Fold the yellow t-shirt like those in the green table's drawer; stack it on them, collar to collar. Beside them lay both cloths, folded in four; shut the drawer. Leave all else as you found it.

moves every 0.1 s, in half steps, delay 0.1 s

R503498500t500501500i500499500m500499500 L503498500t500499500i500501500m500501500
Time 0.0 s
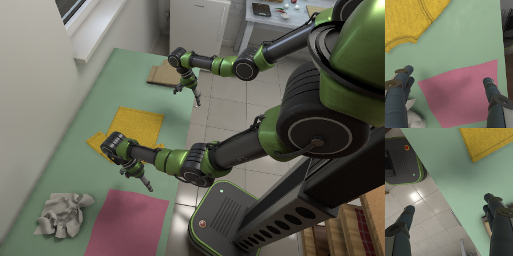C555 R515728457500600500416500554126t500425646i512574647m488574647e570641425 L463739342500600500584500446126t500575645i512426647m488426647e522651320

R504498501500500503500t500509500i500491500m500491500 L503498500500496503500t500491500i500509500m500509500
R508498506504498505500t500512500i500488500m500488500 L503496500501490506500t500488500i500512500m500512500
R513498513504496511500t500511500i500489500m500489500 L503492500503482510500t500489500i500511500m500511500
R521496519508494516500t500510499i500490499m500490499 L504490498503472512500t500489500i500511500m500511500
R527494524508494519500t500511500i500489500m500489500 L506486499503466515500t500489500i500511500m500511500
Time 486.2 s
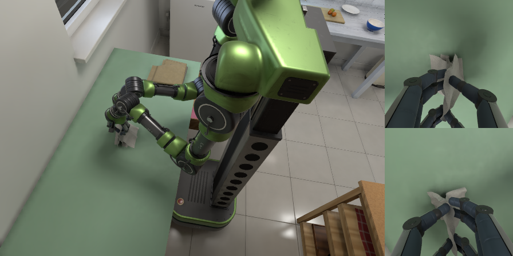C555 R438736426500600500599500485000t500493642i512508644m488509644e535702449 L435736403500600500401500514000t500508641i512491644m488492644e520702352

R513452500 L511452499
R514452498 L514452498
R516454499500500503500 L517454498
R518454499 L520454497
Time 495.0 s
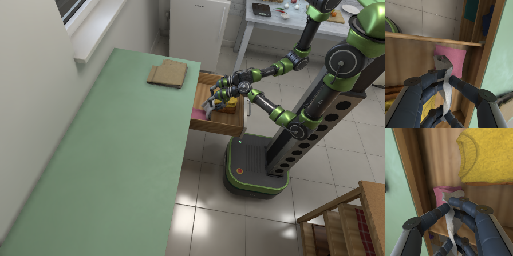C555 R559761492461592506591539486000t500493642i512508644m488508644e674702521 L556761470461592506409461513000t500508641i512491644m488492644e648703399

R513546493503500512500 L512546491500500513500
R515542487501500511500 L515542487501500511500
R517534478 L518534476
R520526470499500502500 L522526469502500501500
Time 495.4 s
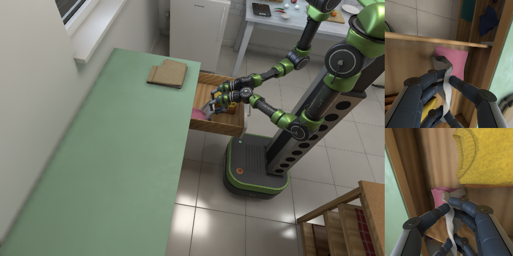C555 R561768491456589507588545487000t500493642i512508644m488508644e675701523 L558768468456589506412455513000t500508641i512491644m488492644e649703397

R524520468500500497500 L524520465i500512495
R528518471 L527518468500500497500
R521512479 L521512479500500497500
hold
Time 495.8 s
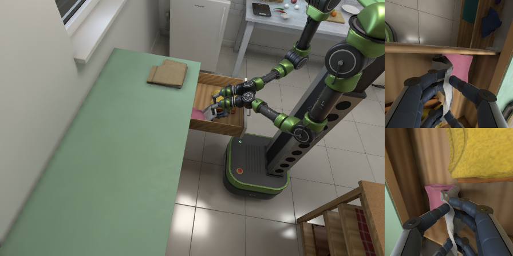C555 R565771486457590506589544487000t500493642i512508644m488508644e674701524 L561771463457590506411456513000t500508641i512491644m488492644e652702393

hold
hold
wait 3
R515504497500500497500 L514504495500500497500
R529510495499500494500 L528510494499500494500
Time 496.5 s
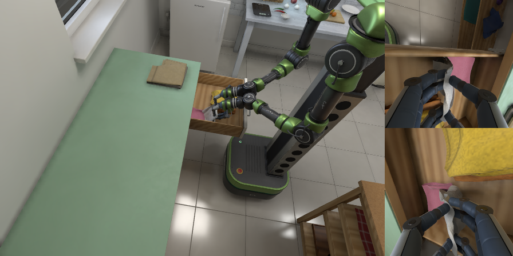C555 R565771485457590506589544487000t500493642i512508644m488508644e674701524 L562771463457590506411457513000t500508641i512491645m488492644e653702393

R542514492499500492500 L540514490499500492500
R545516491497500490500 L546516490499500492500
R545520491497500488500 L545518491499500489500
R542522492497500485500 L542522492498500486500
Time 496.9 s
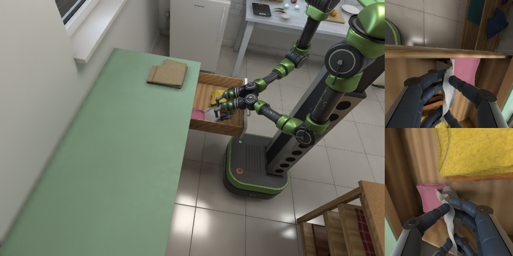C555 R571774484461592506591540486000t500493642i512508644m488508644e675701526 L568774462461592506409460513000t500508641i512491645m488492644e654701390

R539524495498500483500 L539524495496500482500
R538526496497500480500 L539526495497500480500
R538526496497500480500 L539528495496500479500
R538528496496500479500 L539528495497500480500m500511496
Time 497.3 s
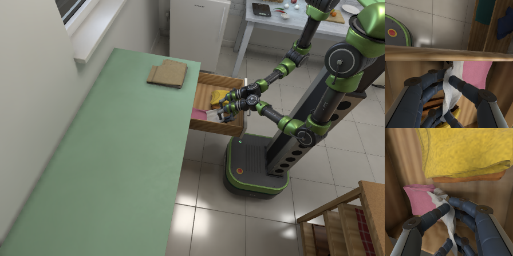C555 R577778483470595504594531486000t500493642i512508644m488508644e676701527 L574778461470595504406469513000t500508641i512491645m488492644e654701389

R536528495496500479500 L536530495496500479500
R536530495497500478500 L535530494499500479500t500488495
R531530496497500480500 L531528496497500480500
R528528496499500482500 L526526495499500482500
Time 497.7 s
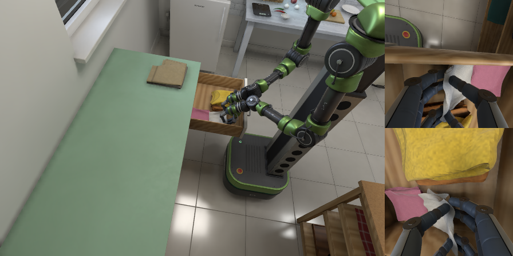C555 R583782482481598503597519485000t500493642i512508644m488508644e675701527 L580783460481598503403480514000t500508641i512491645m488492645e654701389

R521522496498500486500 L522522497498500486500m500511495
R517516498499498489500 L517516498499500489500i500513495
L511510499
hold
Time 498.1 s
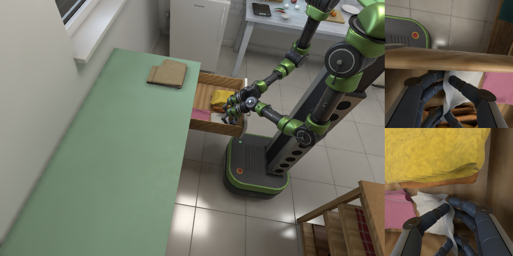C555 R587786482488599502598512486000t500494642i512508644m488508644e675701526 L584786459488599502402488514000t500508642i512491645m488492645e653701390

Lt500487494
Lm500512494
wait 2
R506502499500500497500 L504502498500500497500m500512495
R508506499 L507506498
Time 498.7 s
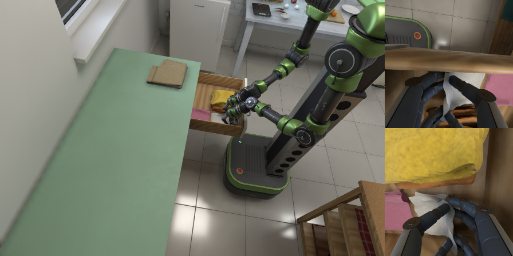C555 R587787482490599501598511486000t500494642i512508644m488508644e675701526 L584787459489599502402489514000t500508642i512491645m488492645e653701390

R514510498499502494500 L512510497499500494500
R517514498498500493500 L517514498499500492500
R520514497499500492500 L520514497499500492500
R520514497499500492500 L520514497499500492500
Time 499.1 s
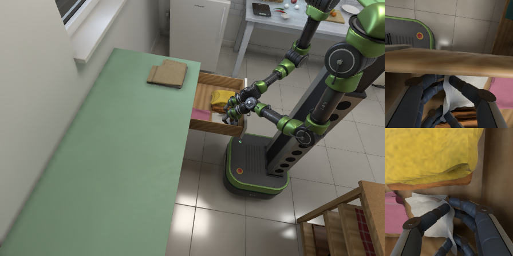C555 R590789481493600501599507486000t500494642i512508644m488508644e675701526 L586789459493600501401493514000t500508642i512491645m488492645e653702390

R517512498 L515512497
R511510499499500494500 L512508497499500494500
R507506500500500497500
hold
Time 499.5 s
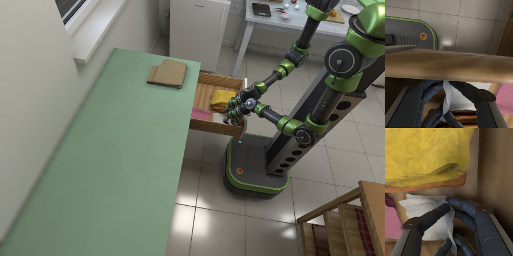C555 R592790481496600500599504486000t500494642i512508644m488508644e674701526 L589790459496600501401496514000t500508642i512491645m488492645e653702390

R503500500
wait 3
R500498500t500511495i500490496m500491496 L500500500t500489495i500512495m500511495
R499498502t500502499i500497499m500498499 Lt500497499i500504498m500503498
R497500500t500492503i500505502m500505502 L497500500t500506503i500496501m500494501
R497500500t500488503i500509502m500509502 Lt500510503i500492501m500491501
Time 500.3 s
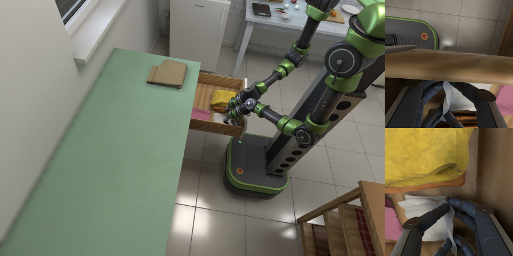C555 R592790481496600500599504486000t500493642i512508644m488509644e674701526 L589790459497600501401497514000t500508642i512491646m488492645e653702391

Rt500485503i500512502m500512502 L497500500t500514504i500489501m500488502
R497498500t500491502i500509501m500508501 Lt500509502i500492501m500492501
Rt500496501i500504501 Li500496500
Rt500498500i500503500m500503500 Lt500503500i500497500m500497500
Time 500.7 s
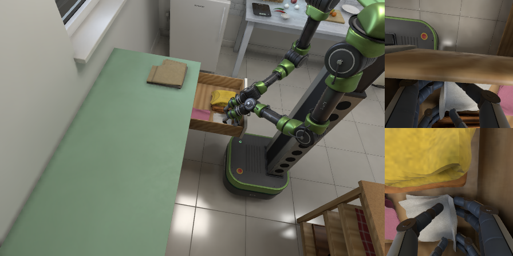C555 R591790481496600500599504486023t500479645i512519647m488519646e674701526 L588790459497600501401497514022t500520646i512481647m488481647e653702391

L500500500
R500500500t500496500i500504500m500504500 Lt500503500i500496500m500496500
R498500499 L497498500t500503500
R497500500t500496500i500504500m500504500 L497498500t500503500i500496500m500496500
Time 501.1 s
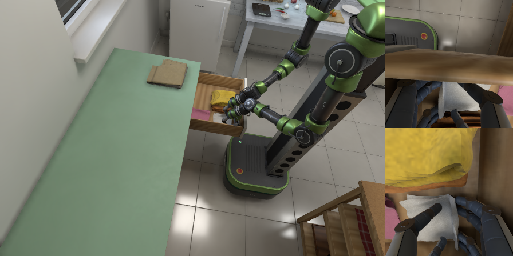C555 R591790481496600500599504486028t500477645i512522647m488522646e674701526 L588791459497600501401497514028t500523646i512478647m488478647e653702391

Rt500497500i500504500m500503500 L497498500t500504500i500496500m500496500
Li500497500
L500500500
R500498500t500499500m500501500 L500498500
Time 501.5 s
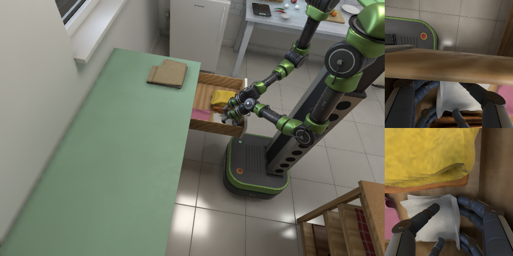C555 R591790481496600500599504486035t500474646i512526647m488525647e674701525 L587790459497600501401497514036t500527646i512474647m488474647e653702391

R500490500 L500492500
R500480500 L500482500
R500468500 L501468498
R502458501 L501456498
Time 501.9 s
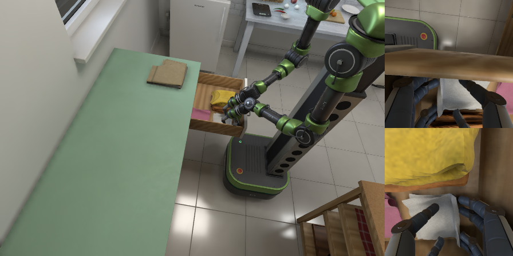C555 R590788481496600500599504486036t500473646i512526647m488526647e675701526 L587788459497600501401497514037t500527646i512474647m488474647e653702391

R500450500 L502450501
R500448500 L500446500
R498446499 L499446502
R497446500500500497500 L497446500498500499500
